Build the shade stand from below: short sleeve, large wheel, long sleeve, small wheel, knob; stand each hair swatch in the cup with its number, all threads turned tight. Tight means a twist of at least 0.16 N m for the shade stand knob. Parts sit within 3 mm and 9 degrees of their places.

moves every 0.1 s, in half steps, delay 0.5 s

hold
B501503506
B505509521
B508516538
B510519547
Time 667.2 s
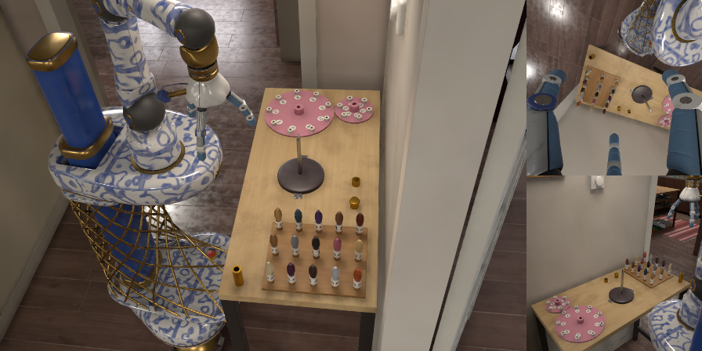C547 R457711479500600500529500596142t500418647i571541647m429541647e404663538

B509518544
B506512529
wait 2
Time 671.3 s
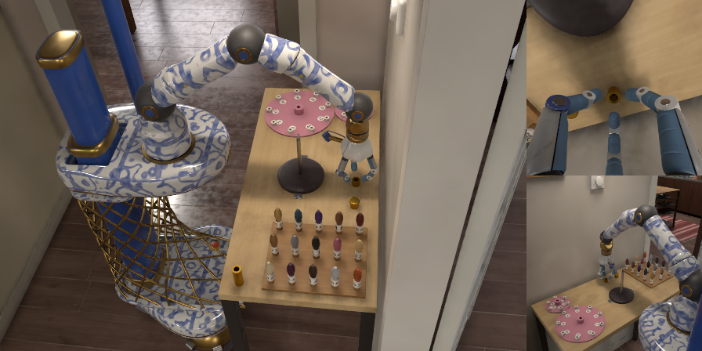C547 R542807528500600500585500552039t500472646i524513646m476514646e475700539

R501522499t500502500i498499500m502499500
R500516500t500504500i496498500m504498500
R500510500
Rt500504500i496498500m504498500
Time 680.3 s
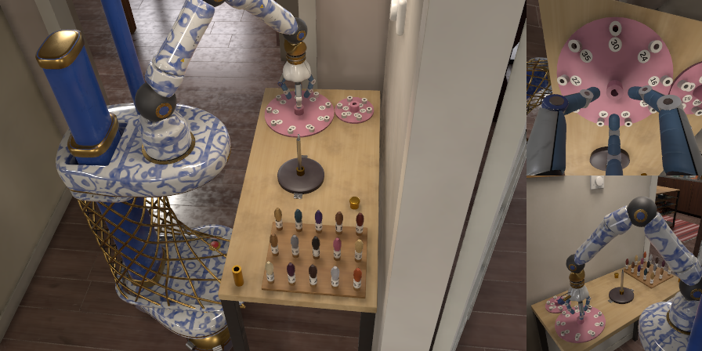C547 R505802610499600499588500452048t500468646i527516647m472516647e454683581

hold
R501506499
R503516497
R501522499
R500524500t500502500i496498500m503498500
R500518500t500505500i495497500m505497500
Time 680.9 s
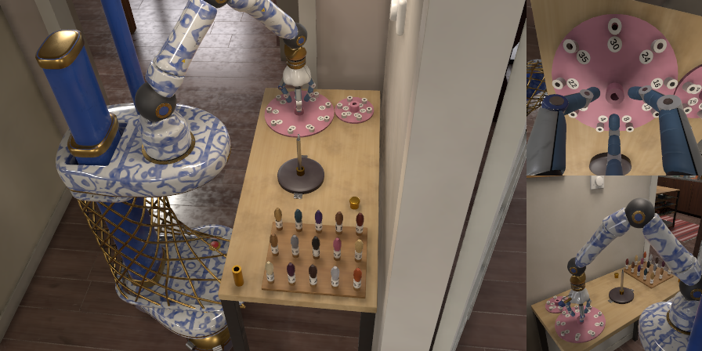C547 R505804609500600500588500452048t500468646i527516647m472516647e455684581

R500512500i494497499
R500504500t500505500i494497499m505497499
Rt500505500i495497500m505497500
Rt500505500i496498500
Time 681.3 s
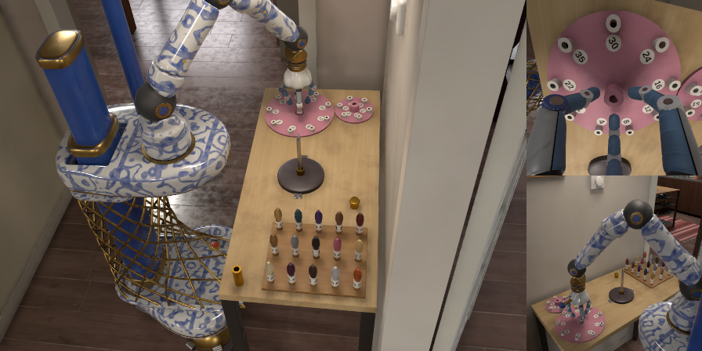C547 R505807609500600500588500452048t500468646i527516647m472516647e456686582

Rt500505500i496498500m504498500
Rt500499500i500500499m505497500
Rt500503499i495497498m505497498
Rt500510495i487492493m512493493
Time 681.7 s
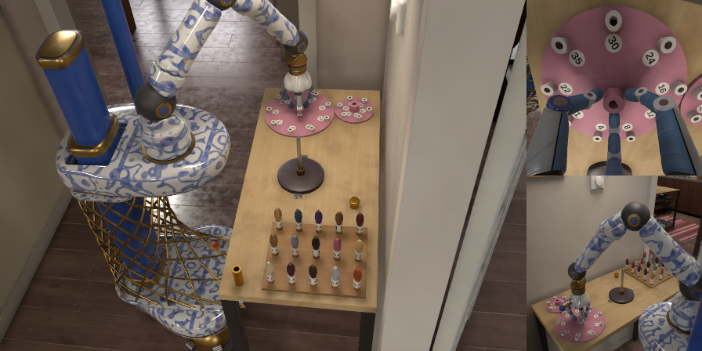C547 R505810609500600500588500452036t500473646i521512647m477513647e458687583

Rt500514494i483490491m515491491
R500498500i484491492
R500488497m514492493
R500472494501502499500i485490493
R499450483501508499500
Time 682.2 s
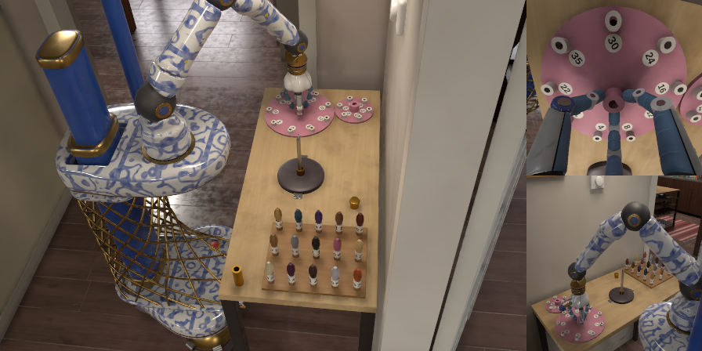C547 R505810609500600500588500452028t500477646i519511646m482511647e458687583

R498432466500514500500i484490491m515491492
R498418452499518501500t500515494i482489490m517489491
R497414441499520501500t500517492i480488488m518488489
R497416435500522500500t500518492i480487488m519488489
R498418431500522500500
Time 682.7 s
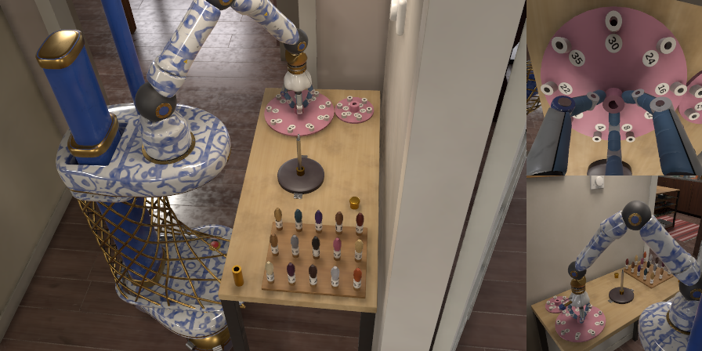C547 R505808609500600500587500452026t500478646i518511646m482510646e457686582

R496422427499520501500
R496424424499520501500
R497428419499522501500
R497432417499522501500
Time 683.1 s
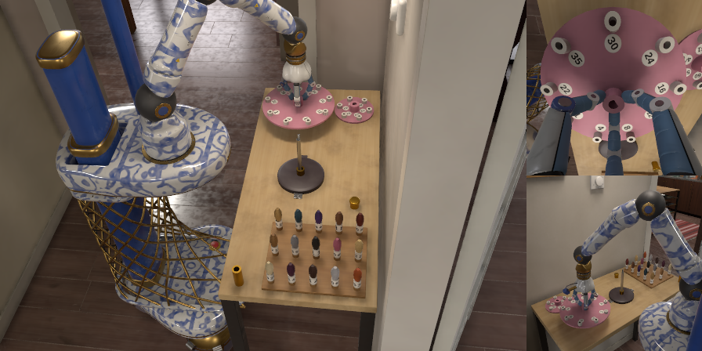C547 R505792600500600500581500441026t500478646i517511646m482510646e448677574

R497438414500520500500
R498444409499520499500
R498450407497522500500
R498454404499522501500
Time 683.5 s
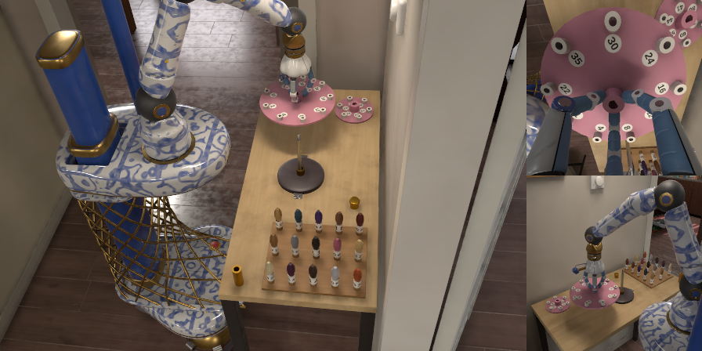C547 R504776585500600500571500430026t500478646i517511646m482510646e438670565

R498462404499520501500
R497470405499518501500
R497484419499516501500i480486488m519487489
R501500439499514499500
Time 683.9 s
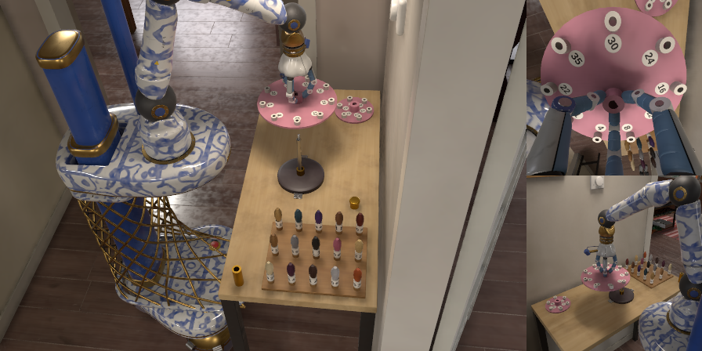C547 R503763567500600501560500420026t500478646i517511646m482510646e430666558

R501526463499512499500
R502546483500512500500
R501546496499508501500
R500532500499506501500
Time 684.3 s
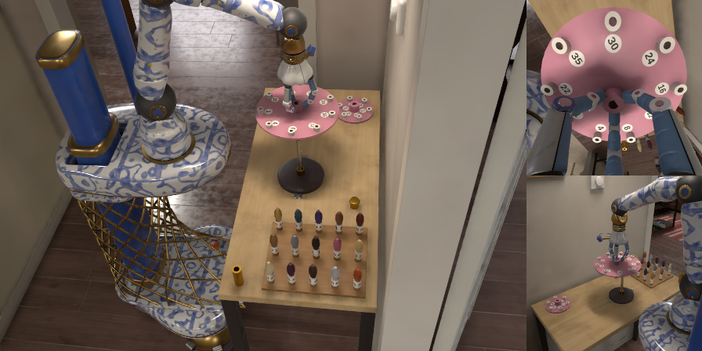C547 R502755547500600501547501412026t500478646i517511646m482510646e427665553

R499514501499502499500
R499504501
Ri481485488
hold
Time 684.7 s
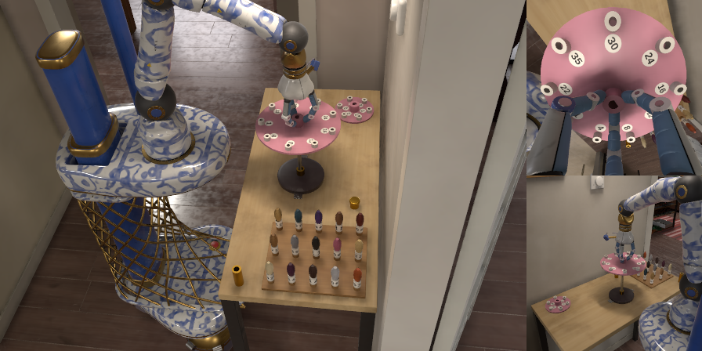C547 R503760538500600501538501408026t500478646i517510646m482510646e430666552

hold
R499506499501500499500t500515494i484488491m515489492
R499516499t500513495i486490493m512491494
R500526497503500500500t500511496i488491494m510492495
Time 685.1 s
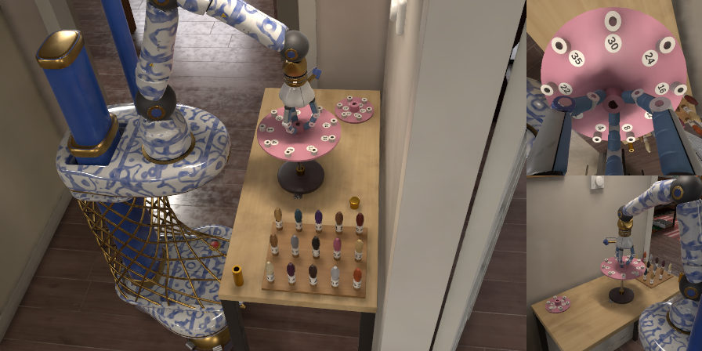C547 R503765537500600500536500407026t500478646i517510646m482510646e431667553

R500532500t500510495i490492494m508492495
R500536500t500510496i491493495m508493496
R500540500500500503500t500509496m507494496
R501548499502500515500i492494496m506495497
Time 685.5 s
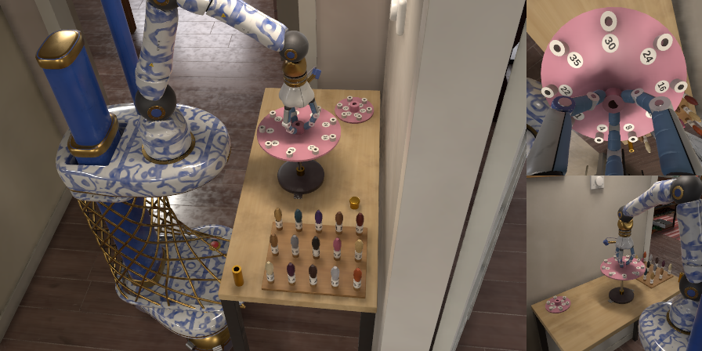C547 R503766538500600500536500407026t500477646i518509646m483510646e432667553

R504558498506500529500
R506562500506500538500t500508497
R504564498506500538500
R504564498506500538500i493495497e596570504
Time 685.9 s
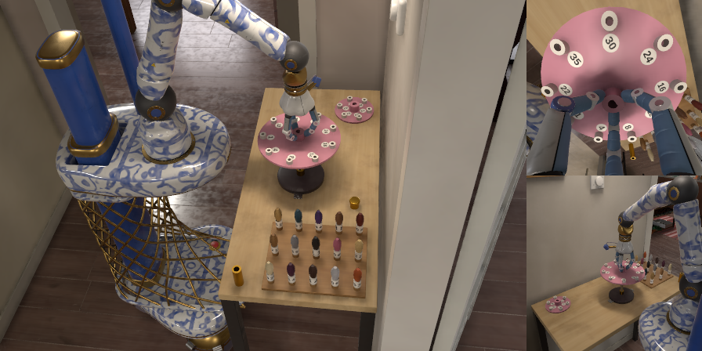C547 R503772538500600501536501407027t500477647i518509646m482510646e435668553

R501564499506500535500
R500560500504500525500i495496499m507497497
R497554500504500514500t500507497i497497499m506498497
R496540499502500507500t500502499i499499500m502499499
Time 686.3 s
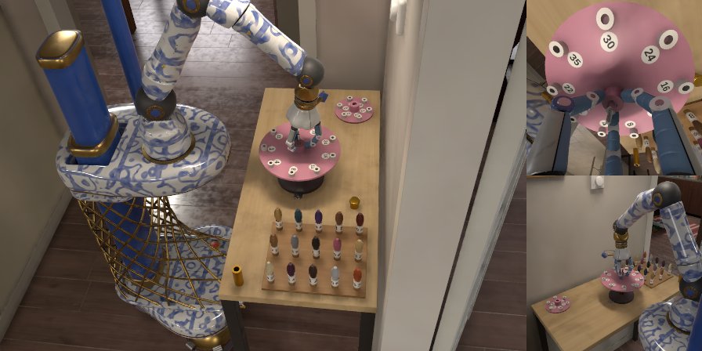C547 R503784537482598504535510407027t500476647i518509646m481509646e451675553

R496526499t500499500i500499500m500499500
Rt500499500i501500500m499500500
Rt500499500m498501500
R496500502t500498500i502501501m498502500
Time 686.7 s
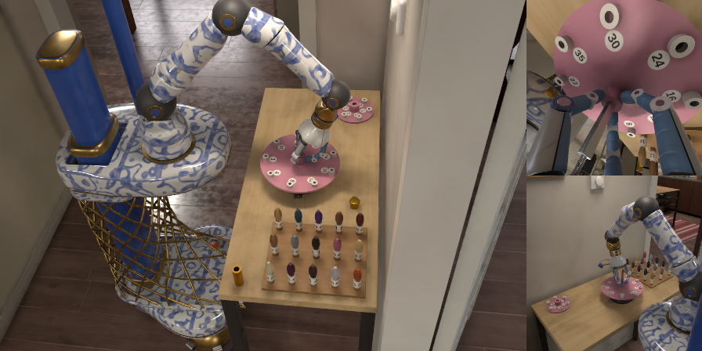C547 R504797537460591507531521407028t500476647i517509645m480509647e468689553

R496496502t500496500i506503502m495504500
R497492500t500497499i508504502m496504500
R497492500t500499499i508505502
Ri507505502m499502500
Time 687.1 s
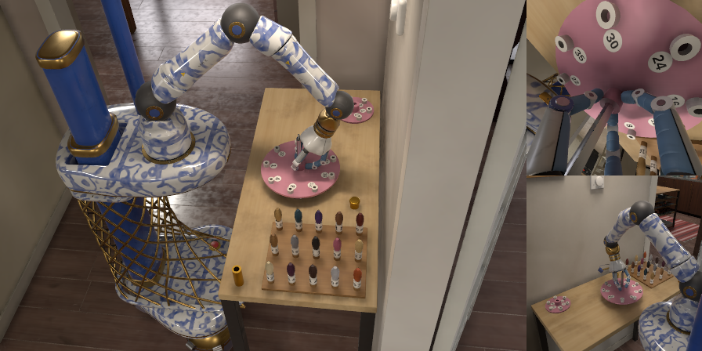C547 R504802537458590508530523407030t500473647i518510644m479509647e472693553

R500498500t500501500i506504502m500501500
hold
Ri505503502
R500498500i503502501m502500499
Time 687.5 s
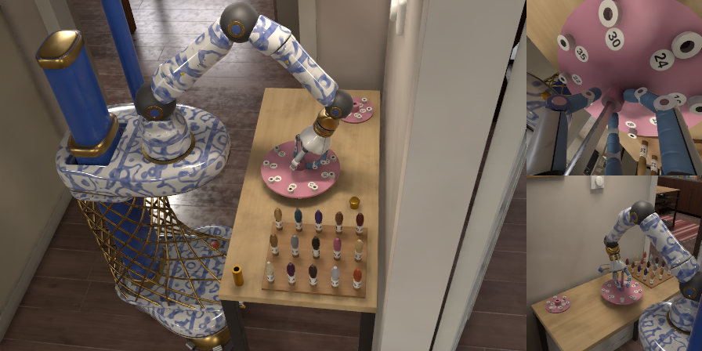C547 R503801537457590508530523407040t500470647i523512645m475513647e471693553

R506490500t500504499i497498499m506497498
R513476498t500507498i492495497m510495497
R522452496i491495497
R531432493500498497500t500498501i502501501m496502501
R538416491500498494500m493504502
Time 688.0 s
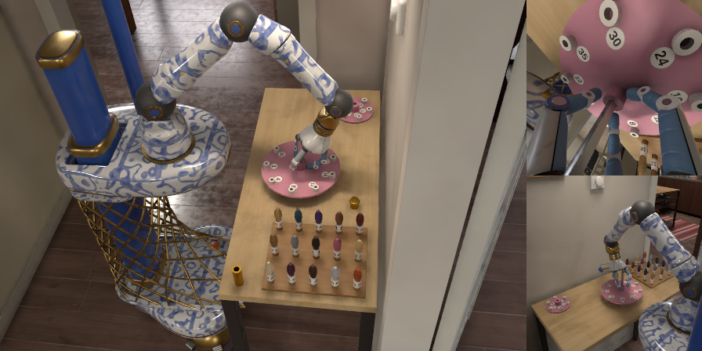C547 R503801537457590508530523408042t500471647i525514646m474514647e471692553

R538410488498498493500
R526420477498498493500
R508438464500498494500t500499500
R482464443501498493500
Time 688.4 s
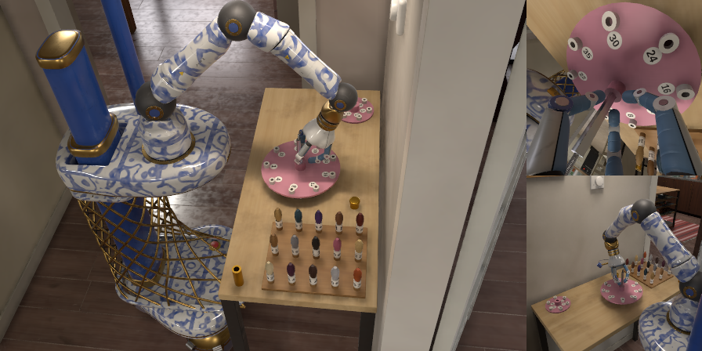C547 R507793537458590508531523408027t500477645i519511644m483510644e470691553

R458484427500498492500
R443498416498498490500
R439504415498498490500
R439506412498496490500
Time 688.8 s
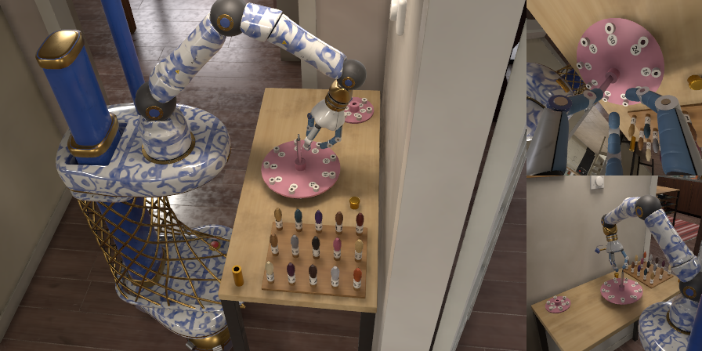C547 R513776533462592507533520408039t500473647i524514646m476514646e466687552

R438506411498496490500
R436502413500496492500
R436500413498498493500
R439498412497498492500
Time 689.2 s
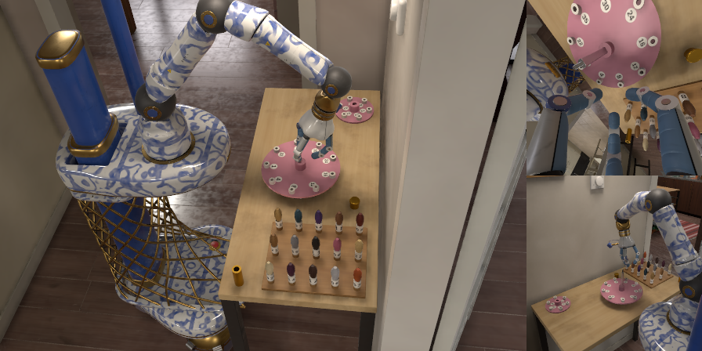C547 R505774518469595506536518408040t500472646i524514646m476514646e459681547

R440496411498498490500
R440494411498496490500
R440492411497496492500
R440490411497498492500
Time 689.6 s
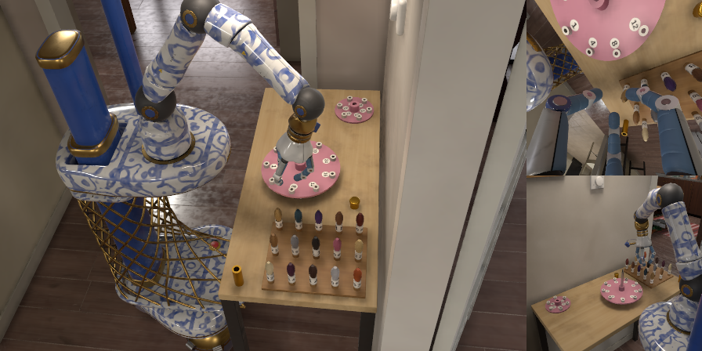C547 R491775499475597505539515409040t500472646i524514646m476514646e451676540

R442488409498498490500
R443490411498498490500
R445492412497496492500
R448504420497496492500
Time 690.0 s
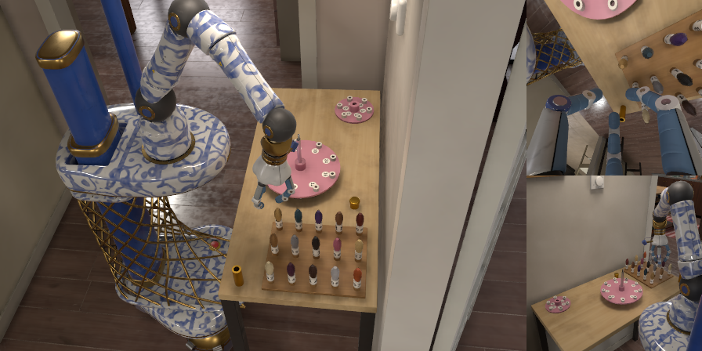C547 R479774480482598504542511410040t500472646i524514646m476514646e446674534

R456522433497498492500
R472552453497498492500
R483578474497498492500
R492588490497498492500
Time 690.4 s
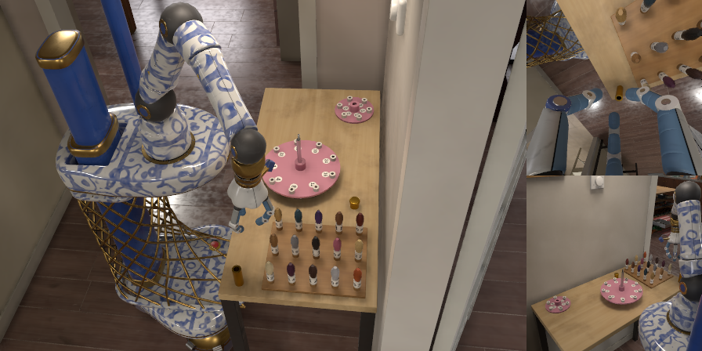C547 R467772461489599503544508411040t500472646i524514646m476514646e441675526

R497582497497498492500
R499562501
R499538501
R501518501
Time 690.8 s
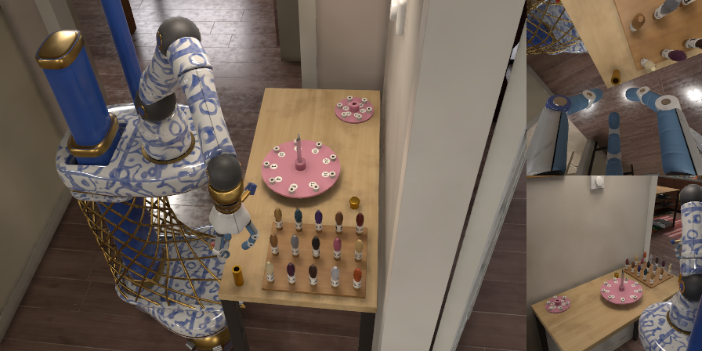C547 R460779449495600501546503411040t500472646i524514646m476514646e440678517

hold
hold
hold
R500512503
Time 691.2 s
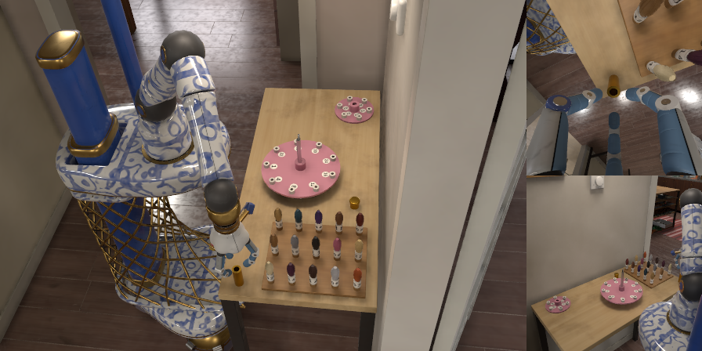C547 R459795448499600500547500412040t500472646i524514646m476514646e442683511

R500526506
R500538503
R500540500t500503500i498499500m502499500
R501532501t500505500i496498500m504498500
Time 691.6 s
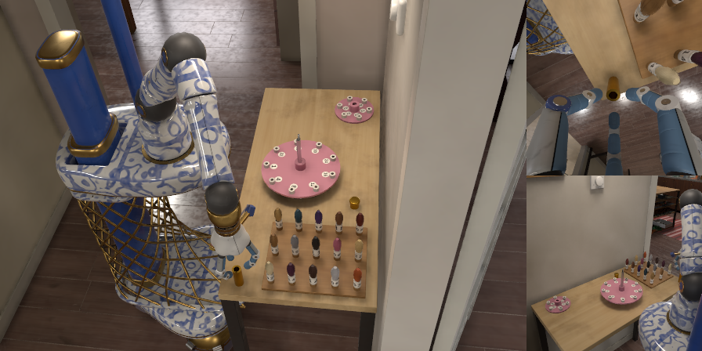C547 R459796448499600500547500412040t500472646i524514646m476514646e443684510

R501518501
R499508501t500505500i496498500m504498500
Rt500505500i496498500m504498500
R500500500t500505500i496498500m504498500
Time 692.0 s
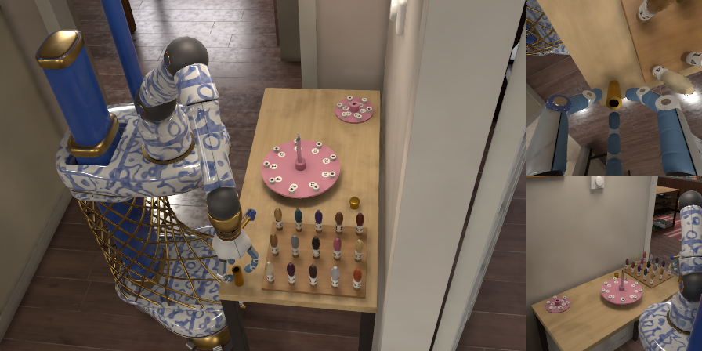C547 R459802449499600500547500412040t500472646i524514646m476514646e444685508

Rt500505500i496498500m504498500
Rt500505500i496498500m504498500
Rt500499500i496498500m504497500
Rt500501500i499500500m501499500
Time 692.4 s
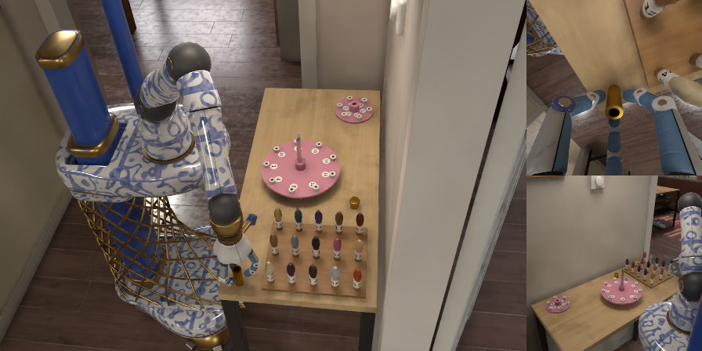C547 R459806449499600500547500412029t500478646i520511646m480511646e445687506

Rt500508497i493496496m508495496
R500498500t500514494i486492492m514492492
R500488500501498499500t500517492i482489489m519489489
R503476506501496499500t500515492m518489489
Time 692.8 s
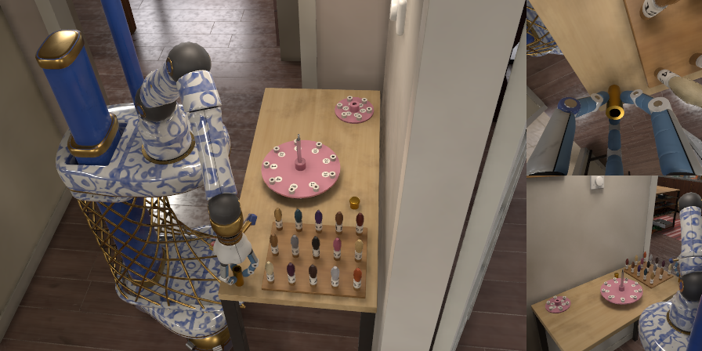C547 R459806449499600500547500412021t500483647i516509647m484510647e445687506

R511462526500490500500
R522450547500480500500
R533446568500474500500
R538450580500470500500
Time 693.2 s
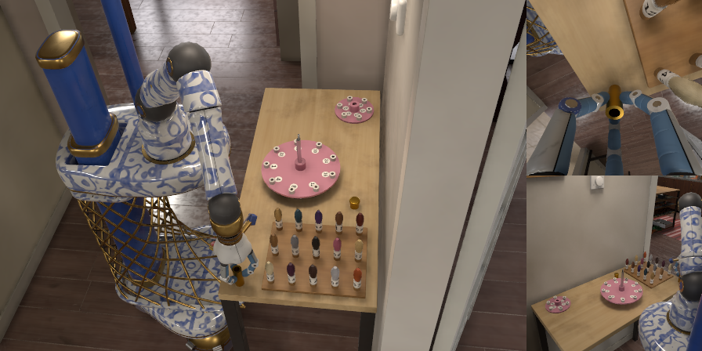C547 R459805449499600500547500412018t500484647i515509646m485509646e445687506

R543454587500468500500
R544456588501468501500
R544458588501470501500
R543462590501470501500
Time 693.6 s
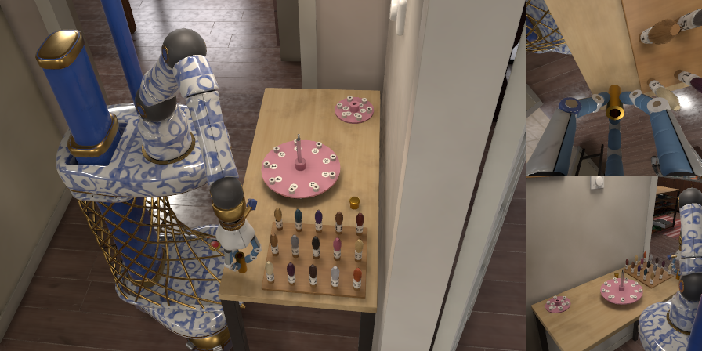C547 R462797456500600500556500417017t500485646i515509646m485509646e443682512

R544462591500468500500
R544464591501468499500
R543464590503470500500
R544464591503470500500
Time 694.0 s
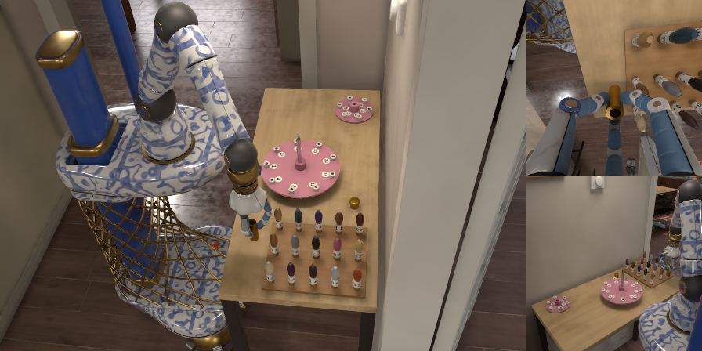C547 R471788474500600499573500432017t500485646i515509646m485509646e439674526

R546464590501470501500
R546464590500468500500
R544464588501468499500
R543460590503470500500
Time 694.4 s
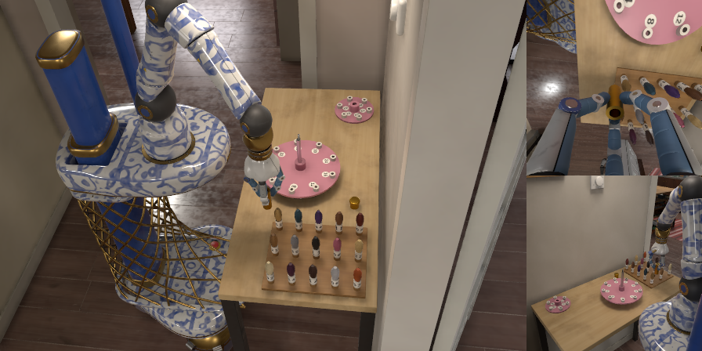C547 R480780493500600499587500451017t500485646i515509646m485509646e433669536

R543456587501470501500
R542452581500470500500
R538450572501472499500
R531452561503474500500
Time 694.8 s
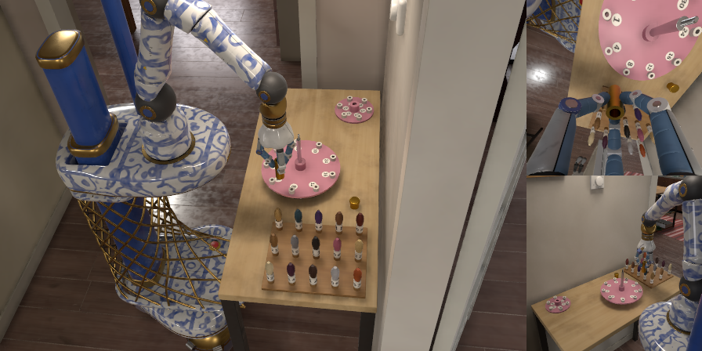C547 R489773512500600499596500472017t500485646i515509646m485509646e429666543

R523470543503480500500
R514490523500488500500
R506508511500494500500
R500518503501496499500
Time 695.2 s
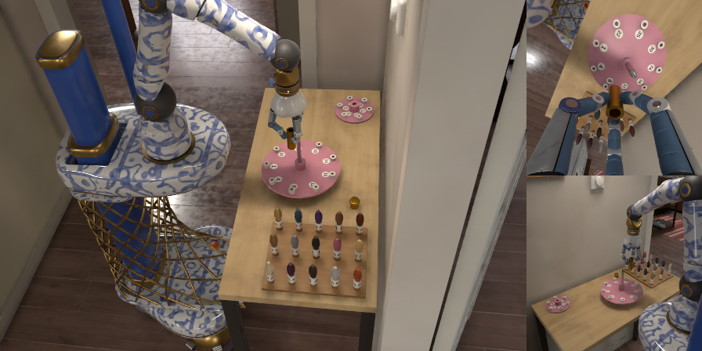C547 R498763530500600499600500493017t500485646i515509646m485509646e427666547

R500514500
hold
R500500500500500500500
hold
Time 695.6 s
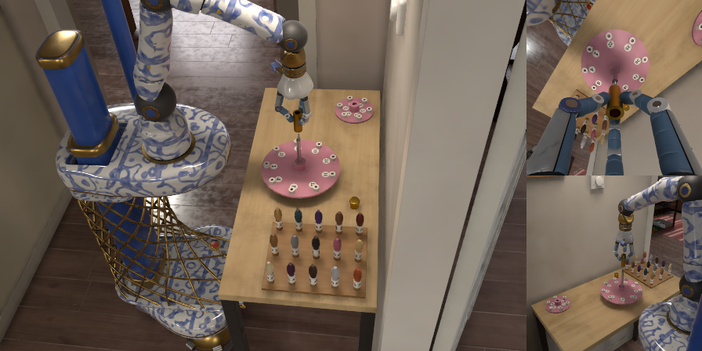C547 R502758538500600499600500506017t500485646i515509646m485509646e428666549

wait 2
R500508500
R499520501
R499530501
R500536500
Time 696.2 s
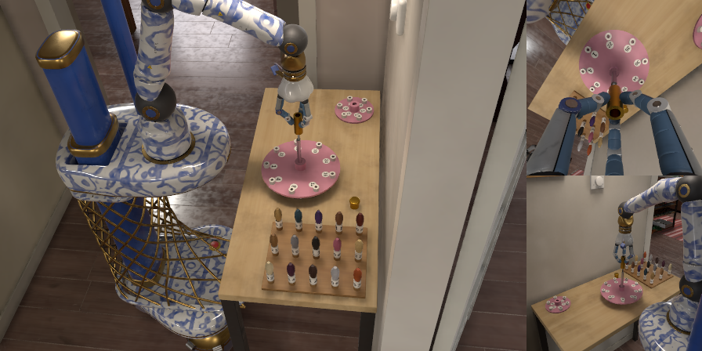C547 R502761538500600500600500507017t500485646i515509646m485509646e429666549

R500542500
R499550499
R497564500
R500574500
R500570500
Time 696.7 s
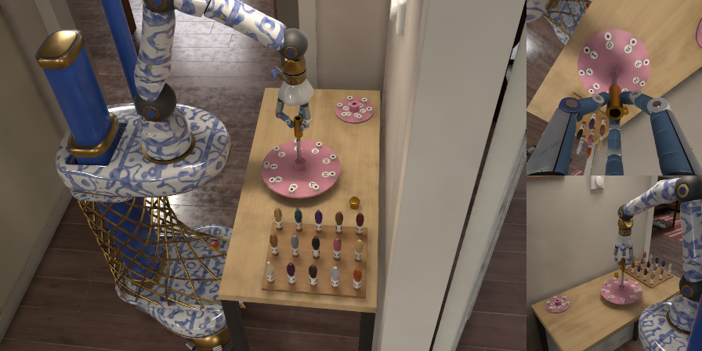C547 R502765538500600500600500507017t500485646i515509646m485509646e430666549

R499560501t500511495i487492493m514491492
R499540501t500504499i495497498m505497498
R500524500t500499500i501500500m499500500
R500510500i501501500m499501500
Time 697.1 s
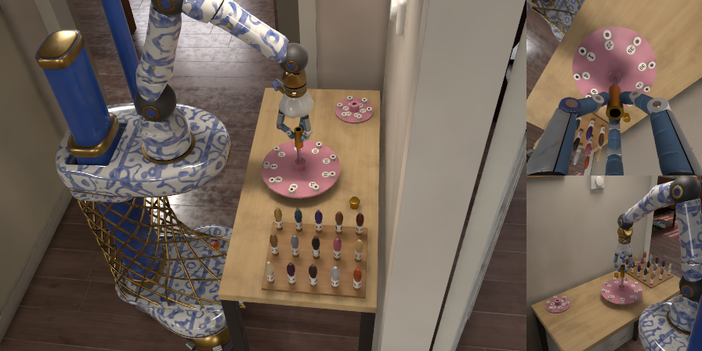C547 R502776538500600500600500507017t500485646i515509646m485509646e436668548

Rt500498500i502501500m499501500
Rt500498500i502501500m499501500
Rt500493500i505503500m495502500
Rt500493500i505503500m494503500
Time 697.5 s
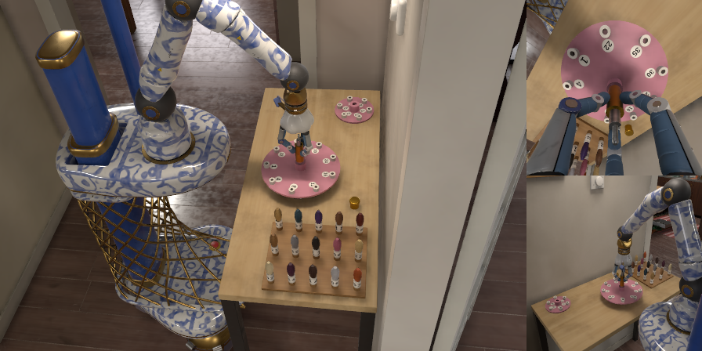C547 R502789538500600500600500507018t500484647i515509646m485509646e443671547

Rm496502500
hold
Rt500499500
R500498500t500498500i502501500m498501500
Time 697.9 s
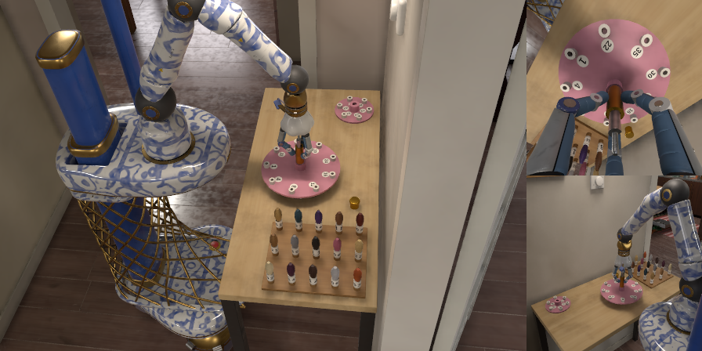C547 R502790538500600500600500507023t500482647i517510646m483511647e444672547

R500488500t500495500i504502500m496502500
R501474501
R509458511500498500500
R518448525
R536454549500498500500
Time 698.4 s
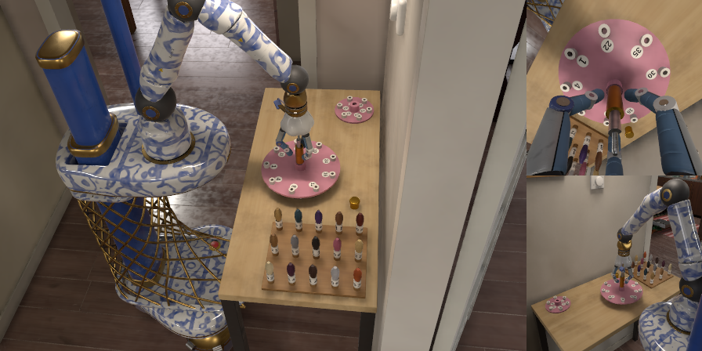C547 R502790538500600500600500507035t500475647i522513646m478513647e444672547

R550470570500498500500
R559488581500496500500
R562498583500496500500
R561506585
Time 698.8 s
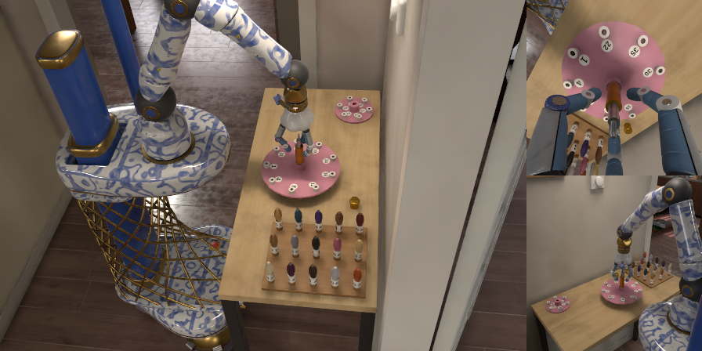C547 R503785539500600500600500508043t500470647i525515646m474515647e441670548

R560508586501498499500
R560510586501496499500
R558510585
R560512586501496499500
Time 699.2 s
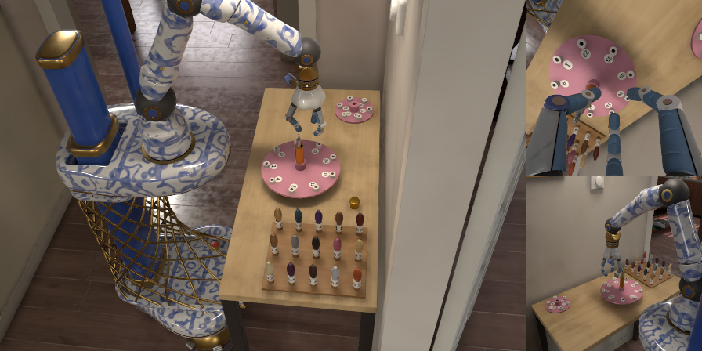C547 R513778552500600499600500510044t500470647i526515647m474515647e444672551

R560510586501496499500
R557512586
R555514585501498499500
R555518585501496499500
